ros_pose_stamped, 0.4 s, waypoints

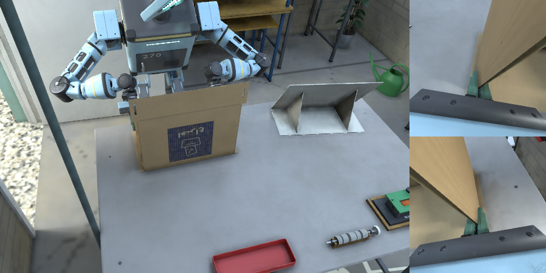R 518 -199 65, 74 1 -67, 2 -100 0, 3. L 512 202 62, 73 1 -68, 1 -100 0, 3. Base. Camera 1626 -222 1108, -67 21 -71, 27 96 3
right_pose: {position: {x: 0.5179, y: -0.1985, z: 0.0647}, orientation: {x: -0.915, y: -0.008, z: -0.404, w: 0.004}}
right_gripper: {position: 0.0029}
left_pose: {position: {x: 0.5124, y: 0.2023, z: 0.0619}, orientation: {x: -0.917, y: -0.006, z: -0.399, w: 0.003}}
left_gripper: {position: 0.0029}
base: {forward: 0.0000, left: 0.0000, turn_left: 0.000}

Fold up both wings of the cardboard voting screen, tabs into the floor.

right_pose: {position: {x: 0.5195, y: -0.1980, z: 0.0569}, orientation: {x: -0.920, y: -0.008, z: -0.391, w: 0.003}}
right_gripper: {position: 0.0000}
left_pose: {position: {x: 0.5135, y: 0.2018, z: 0.0542}, orientation: {x: -0.923, y: -0.006, z: -0.385, w: 0.004}}
left_gripper: {position: 0.0000}
base: {forward: 0.0001, left: -0.0001, turn_left: 0.000}
